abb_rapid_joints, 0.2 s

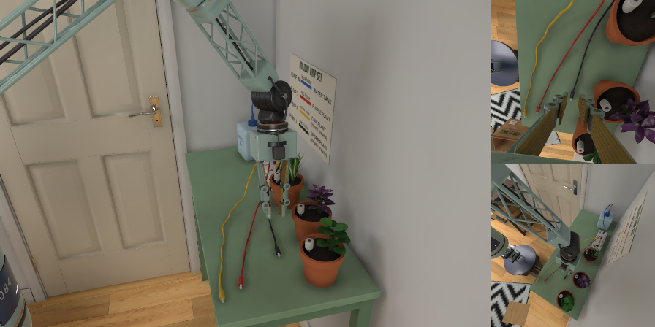R joints -13 52 93 -18 41 116, 847 123 132, -2 -21 -98, 100 2 -3, 30. Torso joints 232. Camera 572 -754 776, 19 86 -47, 97 -22 -3
MoveAbsJ [-13.3,52.3,92.7,-18.0,40.7,116.4], vmax, fine, tool0;
g_MoveTo 30.1;
Set_torso [232.1];

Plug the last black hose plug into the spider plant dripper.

MoveAbsJ [-10.1,53.2,95.0,-16.6,35.8,120.5], vmax, fine, tool0;
